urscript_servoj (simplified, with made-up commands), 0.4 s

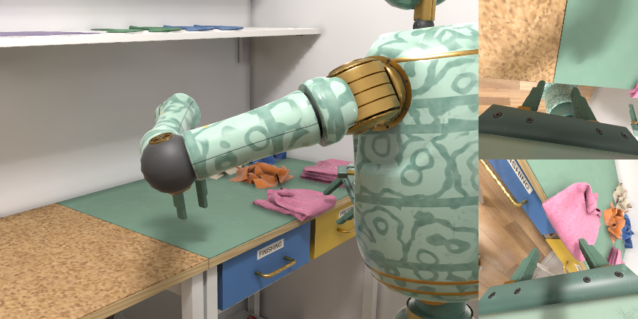R joints 62 53 -110 140 27 -109 65, 367 -206 828, 71 -5 -70, 66 -29 69, 78. L joints 69 49 -65 106 114 -108 83, 472 217 910, 0 -18 -98, -5 -98 18, 51. Torso joints 309. Base. Camera -367 1055 1312, 63 -74 -24, -76 -64 0
right: servoj([1.0748, 0.9196, -1.9273, 2.4354, 0.4768, -1.9073, 1.1314])
right: rq_move(75)
left: servoj([1.2054, 0.8633, -1.1354, 1.8567, 1.9822, -1.8847, 1.4569])
left: rq_move(136)
set_torso([0.309])
set_base([0.000, 0.000, 0.0000])

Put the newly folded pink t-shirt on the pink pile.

right: servoj([1.0899, 0.8837, -2.0786, 2.3542, 0.2322, -1.9030, 1.0580])
right: rq_move(82)
